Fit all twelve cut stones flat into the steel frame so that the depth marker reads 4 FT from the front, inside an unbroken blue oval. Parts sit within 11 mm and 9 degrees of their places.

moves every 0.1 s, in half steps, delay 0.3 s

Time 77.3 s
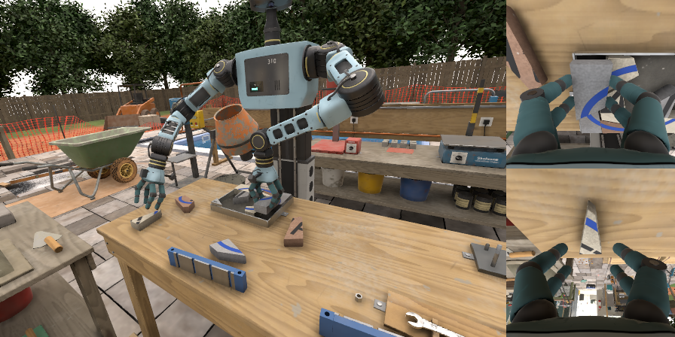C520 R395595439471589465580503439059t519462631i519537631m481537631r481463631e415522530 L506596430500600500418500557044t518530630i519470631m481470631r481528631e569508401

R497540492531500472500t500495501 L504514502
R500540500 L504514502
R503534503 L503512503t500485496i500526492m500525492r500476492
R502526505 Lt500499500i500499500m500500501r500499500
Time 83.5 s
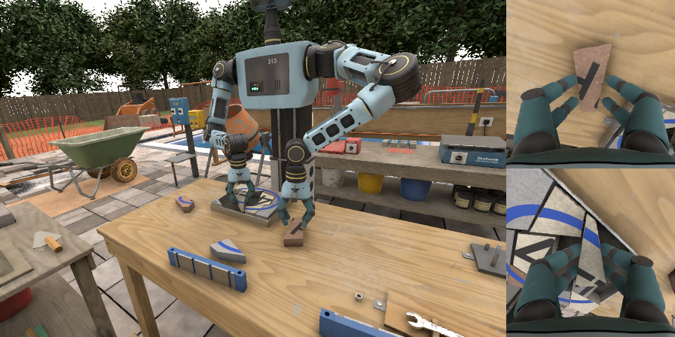C520 R482601447499600503401499488020t518482629i519518630m481526631r481474631e453547516 L527601404499600498403499525039t518529630i519474630m481474630r481525629e590502402

R501510503t501524489r500546472 Lt500488500i500512500m500512500r500488500
R501508503t500518493i500469483m500463482r500537482 Lt500488500i500512500m500512500r500488500
R499504502t500506498i500488496m500486496r500514496 Lt500494500i500500499m500512500r500489500
R499502502t499499500i500501500m500501500r500499500 Lt500488496i500520494m500517495r500485495
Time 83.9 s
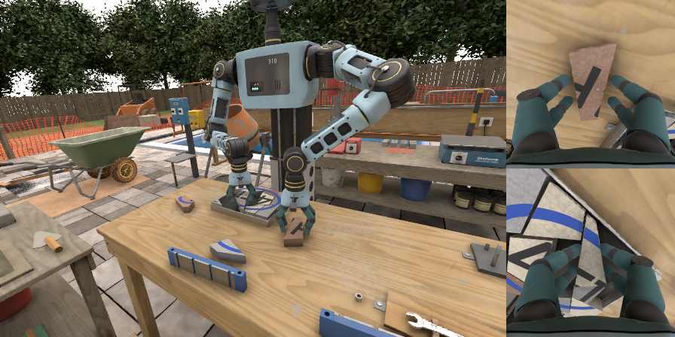C520 R483605447499600503401499490020t518482629i519518630m481526631r481474631e454548516 L527607404500600500403500525053t518535631i519465631m481465631r481534631e587504402

Rt500497500i500503500m500503500r500497500 Lt500476491i500538484m500534485r500469486
Rt500496500i500505500m500505500r500496500 Lt500467485i500549473m500546473r500457474
Rt500490501i500510500m500506500r500494500 Lm500544474
Ri500509501m500504500
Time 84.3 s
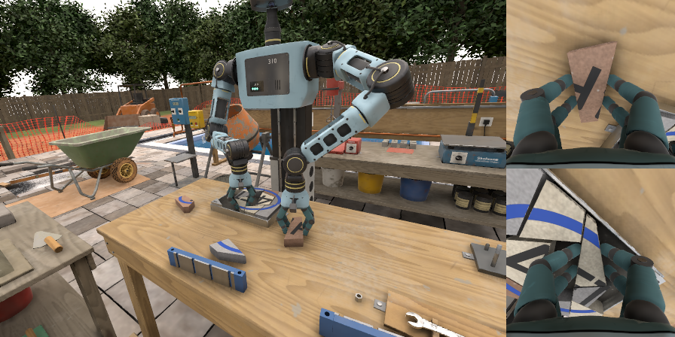C520 R483606447499600503401499490023t518481630i519520630m481527631r481473631e454548516 L527607404500600500403500525043t519529632i519470631m481473632r481525632e587505402

Rm500500501r500499500 Lt500469486
Rm500498500r500502500 Lr500459475
Rm500498500
hold
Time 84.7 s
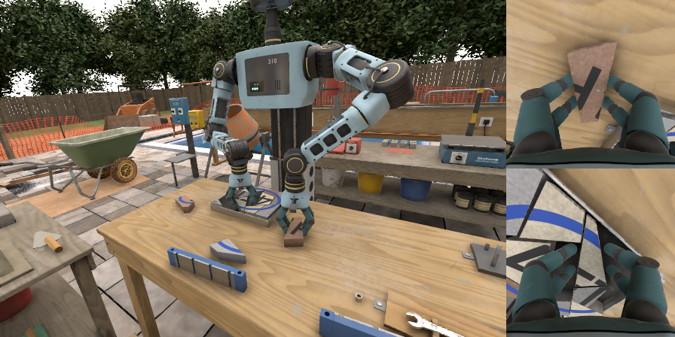C520 R483606447499600503401499490040t518472630i519528630m481532631r481468631e454548516 L527607404500600500403500525040t519527630i519471631m481475631r481523631e587505402

hold
R499474502t500499500i500501500m500501500r500499500 L499476502
R497448503498496499500t500496500i500504500m500503500r500496500 L498454504500502500500
R486424507496476498500 L493432512500516500500
R475418513494454498500t500495500i500505500m500505500r500495500e447484502 L487424525500536500500
R462430519489432500500r500497500 L478434536500556500500e491470490
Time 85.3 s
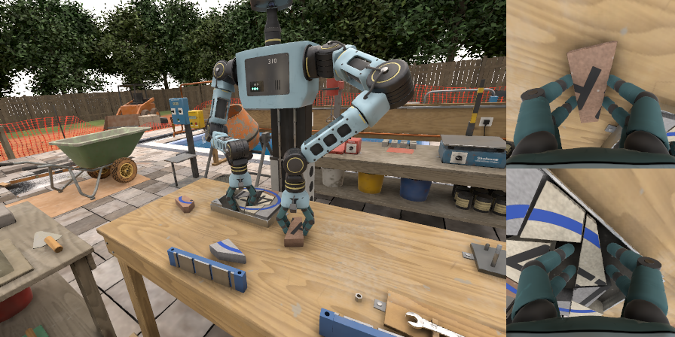C520 R483605447499600503401499490045t518470631i519531631m481531631r481469631e454548516 L527607404500600500403500525040t519527630i519471631m481474631r481523631e587505402

R454446522483418504500t500496500i500504500m500504500r500496500 L471450544500570500500
R449464522475412507500 L469468548500578500500
R449474522472412510500t500497500i500503500m500503500r500497500 L468476550500582500500
R451482523470414515500 L472484551500582500500
